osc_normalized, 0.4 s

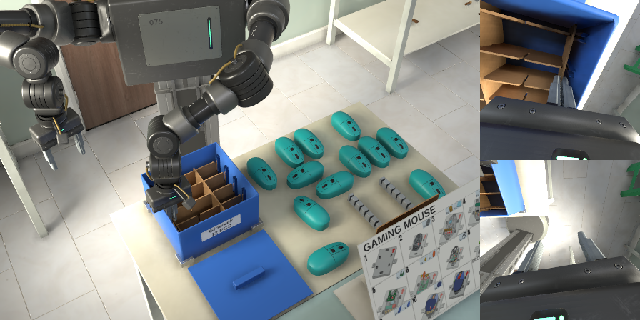R 399 -330 1105, 0 0 -100, 53 -85 0, 68. L 488 -99 912, 1 -5 -100, 36 -93 5, 2. Base. Camera 1390 -48 2078, -67 11 -73, 18 98 -2

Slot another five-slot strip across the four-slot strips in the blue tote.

[0.000, 0.000, 0.000, 0.000, 0.000, 0.000, -0.23, 0.001, -0.004, -0.035, 0.011, 0.010, -0.001, 0.91, 0.000, 0.000, 0.000]
